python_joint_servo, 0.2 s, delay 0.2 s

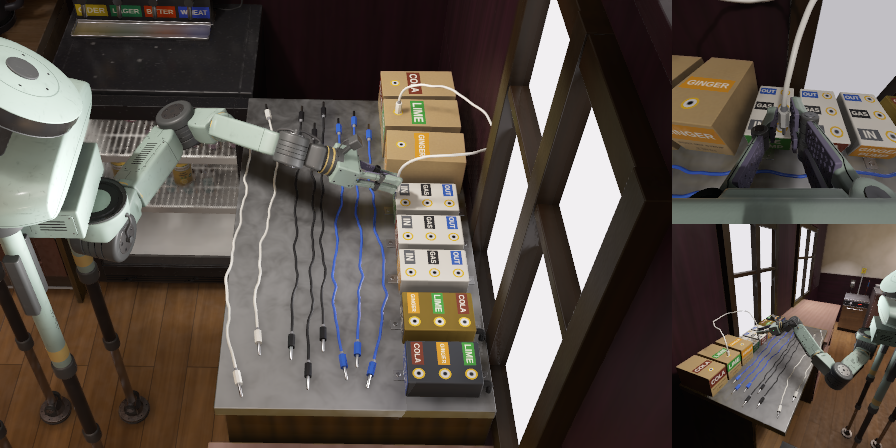R joints -75 91 71 115 129 60 -53, 852 152 133, 91 5 -41, 7 -100 3, 15. Torso joints 608. Base. Camera 693 -1164 1433, 2 67 -74, 100 0 3
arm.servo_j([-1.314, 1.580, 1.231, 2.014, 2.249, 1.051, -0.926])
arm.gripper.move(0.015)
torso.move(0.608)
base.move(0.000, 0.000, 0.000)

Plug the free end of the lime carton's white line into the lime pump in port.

arm.servo_j([-1.265, 1.566, 1.266, 1.951, 2.316, 1.030, -0.925])
arm.gripper.move(0.000)
